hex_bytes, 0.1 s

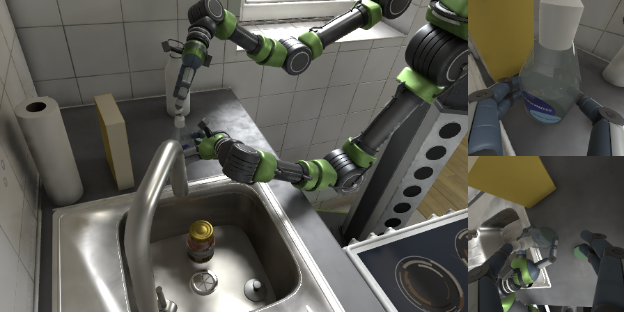R -103 499 790, -28 89 -36, -9 35 93, 106, tips 0 -62 145, 12 61 147, -12 61 146. L -104 617 732, -86 37 35, 37 -1 93, 65, tips 0 41 144, 12 -41 147, -12 -42 147. Camera 1675, 5 66 75, 100 -8 0

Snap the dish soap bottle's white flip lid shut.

7E781082A7FC7F9800272800800800800800800800800800800800800800800800990800800800800800800800800800
